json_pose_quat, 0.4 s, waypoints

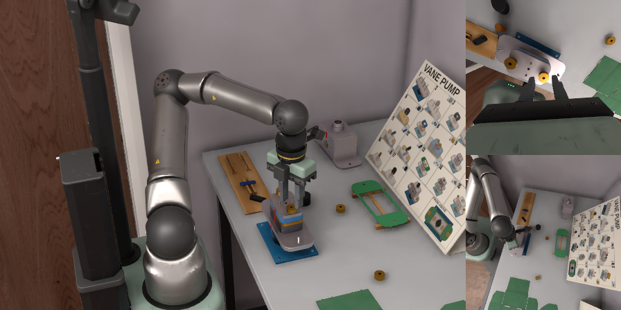R 335 26 1013, 0 0 -100, 51 -86 0, 34. Base. Camera -107 -1229 1993, 20 82 -54, 96 -27 -5
{"arm": {"position": [0.335, 0.026, 1.013], "rotation": [0.000, 0.965, 0.262, 0.001], "gripper": 0.034}, "base": [0.000, 0.000, 0.000]}

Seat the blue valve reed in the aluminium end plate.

{"arm": {"position": [0.333, 0.055, 1.034], "rotation": [0.000, 0.922, 0.388, 0.001]}}
